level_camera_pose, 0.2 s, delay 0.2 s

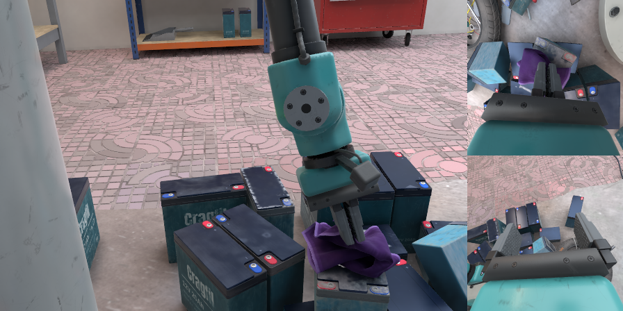R 437 96 565, 12 43 90, 99 -5 -10, 94. L 151 357 493, 28 91 -31, -96 26 -8, 5. Camera 622, -1 43 90, 100 3 0
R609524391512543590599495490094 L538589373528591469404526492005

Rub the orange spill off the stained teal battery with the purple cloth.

L536591381530591471405527486000
